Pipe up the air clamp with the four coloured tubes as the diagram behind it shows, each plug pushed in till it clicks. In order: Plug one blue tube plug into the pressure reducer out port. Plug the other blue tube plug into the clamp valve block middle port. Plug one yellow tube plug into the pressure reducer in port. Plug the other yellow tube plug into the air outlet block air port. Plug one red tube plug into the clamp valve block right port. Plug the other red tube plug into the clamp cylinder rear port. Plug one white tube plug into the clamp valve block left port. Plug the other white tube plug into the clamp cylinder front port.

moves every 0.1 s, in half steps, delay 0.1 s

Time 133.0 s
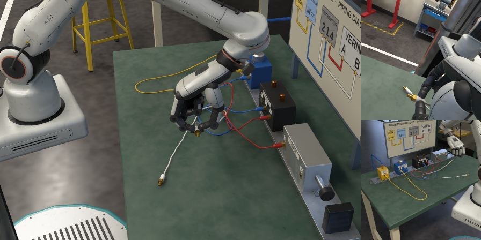C535 R508689510500598479400499493000t524552654i527579657m510564589r486560580l469559573e443597548

R534438587494440509500
R537470593494436509500
R540498596493434507500
R539516595493434504500
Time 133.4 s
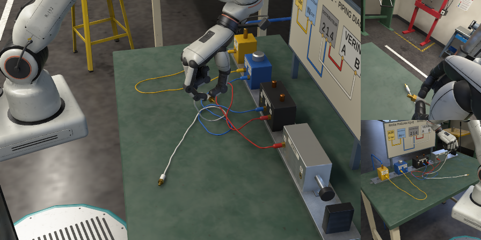C535 R516681530505597476415492449000t524552654i527579657m510564589r486560580l469559573e440594561

R537530593494434503500
R537540590494434503500
R537556590493432501500
R536568589494434500500
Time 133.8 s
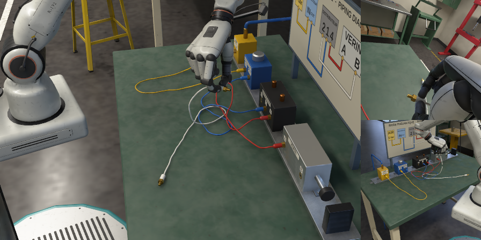C535 R526690550514596475450485415000t524552654i527579657m510564589r486560580l469559573e437593572

R534578585496438499500
R533584580497440497500
R534588576497442497500
R537586571497448500500
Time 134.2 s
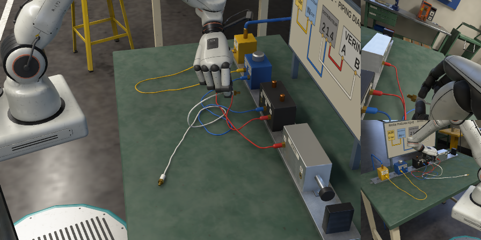C535 R534709568524595479492480402000t524552654i527579657m510564589r486560580l469559573e439596581

R553572552499464504500
R567556535501480510500
R561530518501492507500
R541510507
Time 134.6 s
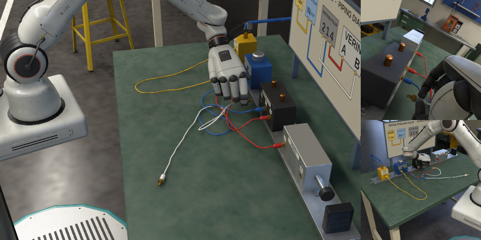C535 R546721577521596481510479403000t524552654i527579657m510564589r486560580l469559573e448607586

R518498501501500499500
R504498499t503509496i501491495
hold
hold
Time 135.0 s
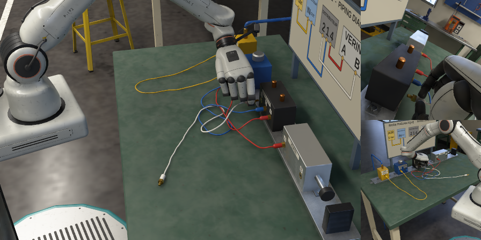C535 R549721578521596481510479403000t525552654i526579657m510564589r486560580l469559573e449609587

hold
hold
R501498499
R504496499503500500500
R507496499
